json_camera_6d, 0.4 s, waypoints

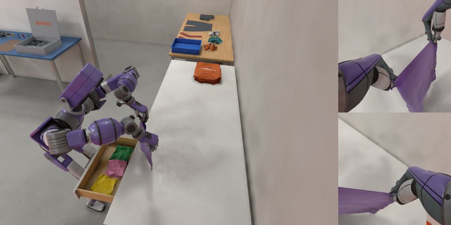R -101 186 1097, -7 66 75, 100 6 4, 0, tips 15 43 124, 22 49 125, 7 49 126, -13 47 122. L -170 57 1244, 4 85 52, -99 -2 10, 0, tips 5 -51 121, 21 -44 123, 9 -58 129, -12 -47 122. Base. Camera 1956, 2 -75 -66
{"right": {"position": [-0.101, 0.186, 1.097], "rotation": [0.021, -0.751, 0.660, 0.997, 0.061, 0.037], "gripper": 0.000, "thumb": [0.015, 0.043, 0.124], "index": [0.022, 0.049, 0.125], "middle": [0.007, 0.049, 0.126], "ring": [-0.013, 0.047, 0.122]}, "left": {"position": [-0.170, 0.057, 1.244], "rotation": [-0.097, 0.521, -0.848, -0.995, -0.020, 0.102], "gripper": 0.000, "thumb": [0.005, -0.051, 0.121], "index": [0.021, -0.044, 0.123], "middle": [0.009, -0.058, 0.129], "ring": [-0.012, -0.047, 0.122]}, "base": [0.000, 0.000, 0.000]}

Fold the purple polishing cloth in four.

{"right": {"position": [-0.100, 0.187, 1.097], "rotation": [0.021, -0.752, 0.659, 0.997, 0.061, 0.037], "gripper": 0.000, "thumb": [0.020, 0.078, 0.104], "index": [0.019, 0.026, 0.114], "middle": [0.005, 0.037, 0.119], "ring": [-0.013, 0.048, 0.122]}, "left": {"position": [-0.169, 0.057, 1.245], "rotation": [-0.089, 0.529, -0.844, -0.995, -0.013, 0.097], "gripper": 0.000, "thumb": [0.019, -0.079, 0.105], "index": [0.018, -0.027, 0.114], "middle": [0.005, -0.038, 0.119], "ring": [-0.012, -0.047, 0.122]}, "base": [0.000, 0.000, 0.000]}
